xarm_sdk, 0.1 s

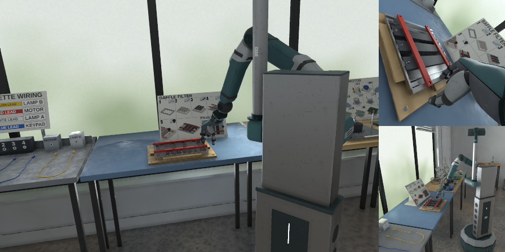R 123 578 66, 0 1 -100, 14 99 1, 37, tips 15 9 125, 18 78 125, 6 43 74. Base. Camera -1007 -351 573, 70 66 -27, 67 -74 -6
arm.set_servo_cartesian([123.1, 578.2, 65.6, 179.5, -0.2, 171.9])
arm.set_gripper_position(323)
arm.move_thumb(15.1, 9.1, 124.6)
arm.move_index(17.6, 78.1, 125.4)
arm.move_middle(5.9, 43.1, 74.4)
base.move(0.0, 0.0, 0.0)

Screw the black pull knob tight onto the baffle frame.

arm.set_servo_cartesian([119.6, 586.2, 65.4, 179.5, -0.3, 172.6])
arm.set_gripper_position(390)
arm.move_thumb(15.2, 8.1, 124.4)
arm.move_index(16.6, 93.1, 125.4)
arm.move_middle(5.8, 43.2, 73.7)
